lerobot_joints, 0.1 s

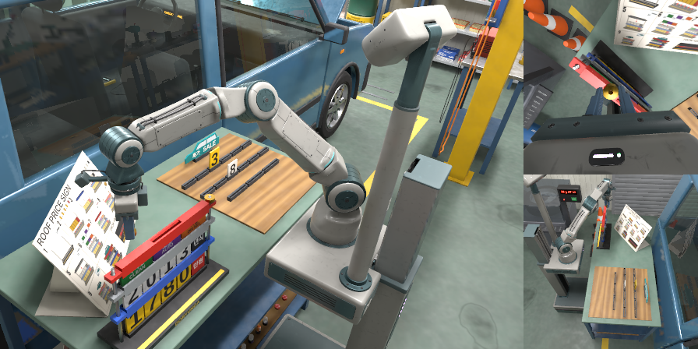R joints -34 43 46 67 -30 82 -150, 380 512 1170, 0 0 -100, 72 -70 0, 27. Torso joints 599. Base. Camera -256 1067 1905, 40 -72 -56, -84 -53 9
{"j1.pos": -33.8, "j2.pos": 42.9, "j3.pos": 46.0, "j4.pos": 66.5, "j5.pos": -29.5, "j6.pos": 82.2, "j7.pos": -150.1, "grip.pos": 25, "t1.pos": 599.5, "forward.pos": 0.0, "left.pos": 0.0, "turn_left.pos": 0.0}

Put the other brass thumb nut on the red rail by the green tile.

{"j1.pos": -42.2, "j2.pos": 49.5, "j3.pos": 45.7, "j4.pos": 53.5, "j5.pos": -32.9, "j6.pos": 88.0, "j7.pos": -155.8, "grip.pos": 0, "t1.pos": 599.4, "forward.pos": 0.0, "left.pos": 0.0, "turn_left.pos": 0.0}
